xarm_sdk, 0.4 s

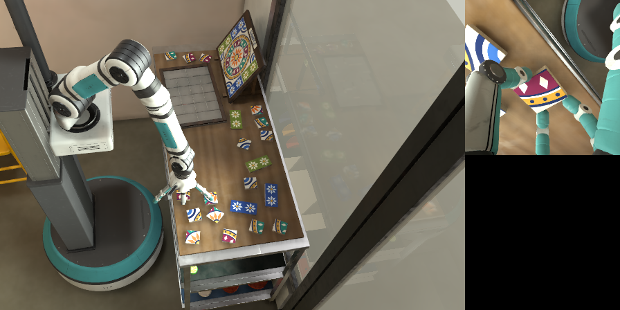R 398 -214 46, 0 0 -100, 9 100 0, 54, tips 0 -34 147, 106 -34 135, 21 29 146, -21 29 147, -106 -34 135. Base. Camera 313 -1005 1539, 17 52 -83, 98 -18 9
arm.set_servo_cartesian([397.5, -214.0, 46.2, -179.8, 0.1, 174.9])
arm.set_gripper_position(293)
arm.move_thumb(0.0, -34.1, 146.9)
arm.move_index(106.1, -34.4, 134.9)
arm.move_middle(21.1, 29.2, 146.5)
arm.move_ring(-20.5, 29.0, 146.6)
arm.move_little(-106.1, -34.4, 134.9)
base.move(0.0, 0.0, 0.0)

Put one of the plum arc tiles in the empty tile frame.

arm.set_servo_cartesian([423.5, -145.9, 80.5, -180.8, 0.2, 163.7])
arm.set_gripper_position(211)
arm.move_thumb(0.0, -30.2, 144.9)
arm.move_index(101.2, -33.4, 138.3)
arm.move_middle(19.6, 26.7, 145.8)
arm.move_ring(-19.1, 25.8, 145.8)
arm.move_little(-101.2, -33.4, 138.3)
base.move(-0.2, 0.0, 0.0)
